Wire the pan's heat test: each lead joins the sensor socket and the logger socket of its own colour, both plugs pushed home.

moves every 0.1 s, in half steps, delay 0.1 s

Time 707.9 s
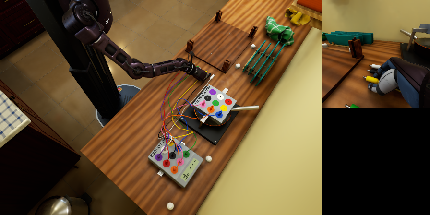C563 R562732430541576550577500436008t514524604i513554605m505536562r492534556l483533550e465683401

hold
Rt499505500
Rt499505500i500495500
hold
Ri500495500
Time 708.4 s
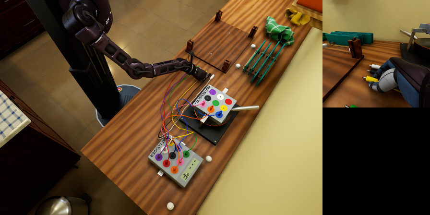C563 R562732430541576550577500436003t514528605i513551606m505536562r492534556l483533550e465683401

Rt499504498i500495498
Rt500510496i502490496m500500498r500500498l500500498
Rt500514495i502486494m500500497
R497496503i502487495r500500497e501496493
R499484501t500513496m500500497l500500498e501494487
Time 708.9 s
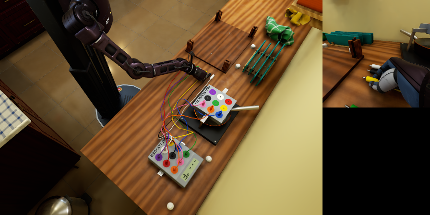C563 R562732430541577550577500436001t513529604i513550605m505537560r492534554l482533548e465683400

R500468503t501511496i502490496m500500497r500500498e500496483
R499462501t501507498i501494498r500500498l501500498e500498483
R499474501t501506499i501495499m500500497r500500498l500500498e500498489
R499488501r500500498e501498496
Rt501506498l500501499
